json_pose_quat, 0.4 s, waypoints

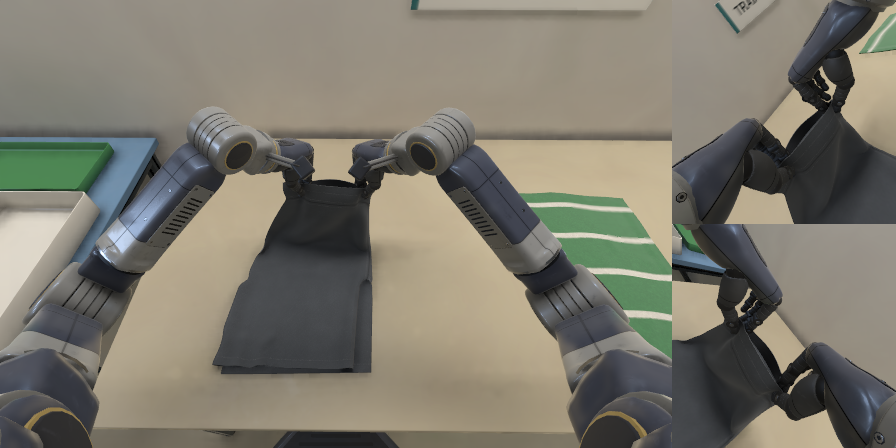R 559 -53 984, 6 9 -99, 89 45 9, 0, tips 17 32 124, 20 48 125, 7 46 125, -13 47 122, -27 49 110. L 560 65 986, 6 -10 -99, -89 45 -10, 0, tips 15 -35 124, 20 -49 125, 2 -47 125, -13 -47 122, -28 -49 109. Base. Head 0 52. Camera 120 0 1436, 61 0 -79, 0 -100 0
{"right": {"position": [0.559, -0.053, 0.984], "rotation": [0.003, 0.520, 0.853, 0.053], "gripper": 0.000, "thumb": [0.017, 0.032, 0.124], "index": [0.020, 0.048, 0.125], "middle": [0.007, 0.046, 0.125], "ring": [-0.013, 0.047, 0.122], "little": [-0.027, 0.049, 0.110]}, "left": {"position": [0.560, 0.065, 0.986], "rotation": [0.002, -0.520, 0.852, -0.057], "gripper": 0.000, "thumb": [0.015, -0.035, 0.124], "index": [0.020, -0.049, 0.125], "middle": [0.002, -0.047, 0.125], "ring": [-0.013, -0.047, 0.122], "little": [-0.028, -0.049, 0.109]}, "base": [0.000, 0.000, 0.000], "head": [0.000, 0.907]}

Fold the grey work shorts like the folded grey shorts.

{"right": {"position": [0.552, -0.054, 0.988], "rotation": [0.006, 0.520, 0.853, 0.055], "thumb": [0.019, 0.062, 0.111], "index": [0.019, 0.031, 0.117], "middle": [0.005, 0.038, 0.121]}, "left": {"position": [0.553, 0.065, 0.990], "rotation": [0.005, -0.520, 0.852, -0.059], "thumb": [0.018, -0.065, 0.111], "index": [0.019, -0.030, 0.116], "middle": [0.005, -0.038, 0.120]}, "base": [-0.099, 0.000, 0.000], "head": [0.002, 0.907]}
